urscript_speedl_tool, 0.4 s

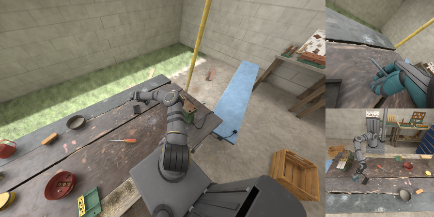R -138 733 643, 0 100 0, 45 0 89, 11, tips 13 26 105, 20 50 106, 5 50 105. Base. Head -38 52. Camera 1559, 0 78 62, 100 0 0

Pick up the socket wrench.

speedl(in_tool([0.000, 0.000, 0.000, 0.00, 0.00, 0.00]), a=5)
rq_move(254)
set_thumb([0.000, -0.003, 0.001])
set_index([0.001, -0.001, -0.001])
set_middle([0.000, -0.014, 0.000])
set_base([0.000, 0.000, 0.000])
set_head([0.00, 0.00])
